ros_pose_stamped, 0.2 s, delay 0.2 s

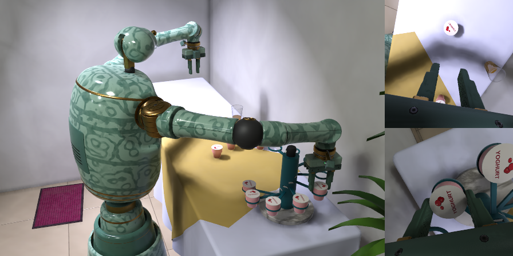R 520 -564 151, 0 0 -100, -93 37 0, 50. L 595 382 306, 0 -1 -100, 100 -9 0, 30. Base. Camera -435 -1344 928, 46 78 -43, 86 -51 -2
right_pose: {position: {x: 0.5204, y: -0.5636, z: 0.1512}, orientation: {x: -0.561, y: 0.828, z: 0.000, w: 0.000}}
right_gripper: {position: 0.0505}
left_pose: {position: {x: 0.5952, y: 0.3822, z: 0.3060}, orientation: {x: 0.738, y: 0.675, z: -0.003, w: 0.003}}
left_gripper: {position: 0.0302}
base: {forward: 0.0000, left: 0.0000, turn_left: 0.000}

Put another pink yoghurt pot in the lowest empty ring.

right_pose: {position: {x: 0.5210, y: -0.5636, z: 0.1506}, orientation: {x: -0.561, y: 0.828, z: -0.001, w: -0.004}}
right_gripper: {position: 0.0665}
left_pose: {position: {x: 0.5952, y: 0.3822, z: 0.3059}, orientation: {x: 0.738, y: 0.675, z: -0.003, w: 0.003}}
base: {forward: 0.0002, left: 0.0000, turn_left: 0.001}
